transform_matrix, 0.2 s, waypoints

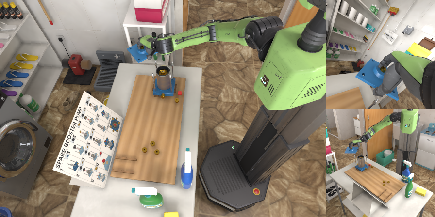R 455 -538 338, 15 -32 -93, 30 -89 35, 69, tips 11 5 124, 24 83 126, 6 94 126, -10 43 56. Base. Camera 578 361 1169, -11 -53 -84, -95 30 -7
matrix: 0.943 0.298 0.151 0.455 0.332 -0.887 -0.322 -0.538 0.038 0.354 -0.935 0.338; gripper: 0.069; thumb: 0.011 0.005 0.124; index: 0.024 0.083 0.126; middle: 0.006 0.094 0.126; ring: -0.010 0.043 0.056
base: 0.000 0.000 0.000

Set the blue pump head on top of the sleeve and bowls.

matrix: 0.943 0.296 0.152 0.454 0.331 -0.884 -0.329 -0.538 0.037 0.361 -0.932 0.341; gripper: 0.054; thumb: 0.012 0.033 0.121; index: 0.022 0.076 0.125; middle: 0.007 0.076 0.124; ring: -0.010 0.042 0.056
base: 0.000 0.000 -0.095
